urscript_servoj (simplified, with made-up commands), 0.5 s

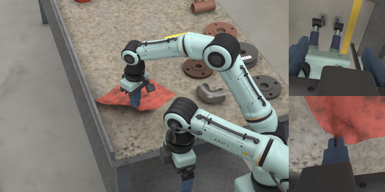R joints 27 10 -16 85 -6 65 18, 258 -524 930, 0 0 -100, -87 -49 0, 2. L joints -49 23 0 71 -20 95 47, 293 -51 1111, 0 0 -100, 0 -100 0, 94. Torso joints 268. Camera 610 645 2115, -23 -69 -69, -95 32 -1
right: servoj([0.4787, 0.1695, -0.2813, 1.4907, -0.1078, 1.1312, 0.3095])
right: rq_move(249)
left: servoj([-0.8629, 0.4023, -0.0018, 1.2345, -0.3464, 1.6648, 0.8278])
left: rq_move(0)
set_torso([0.268])

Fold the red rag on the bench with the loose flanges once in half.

right: servoj([0.6320, 0.0955, -0.3681, 1.4440, -0.0238, 1.2331, 0.0564])
right: rq_move(245)
